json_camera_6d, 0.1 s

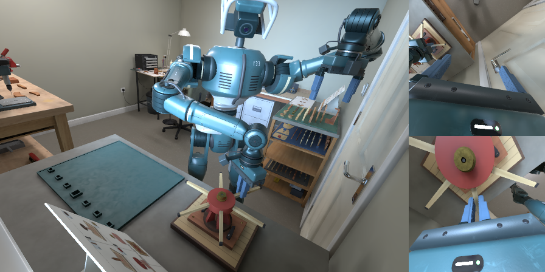R 122 185 624, -11 88 45, -43 -45 78, 10. L 402 -124 606, -10 88 46, 99 4 15, 110. Base. Camera 575, 10 -88 -46
{"right": {"position": [0.122, 0.185, 0.624], "rotation": [-0.895, 0.112, -0.432, -0.433, -0.454, 0.779], "gripper": 0.010}, "left": {"position": [0.402, -0.124, 0.606], "rotation": [-0.111, -0.469, 0.876, 0.988, 0.040, 0.146], "gripper": 0.110}, "base": [0.000, 0.000, 0.000]}

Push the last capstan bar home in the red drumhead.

{"right": {"position": [0.117, 0.184, 0.621], "rotation": [-0.895, 0.115, -0.430, -0.432, -0.455, 0.779], "gripper": 0.009}, "left": {"position": [0.402, -0.124, 0.606], "rotation": [-0.111, -0.469, 0.876, 0.988, 0.040, 0.146], "gripper": 0.110}, "base": [0.000, 0.000, 0.000]}
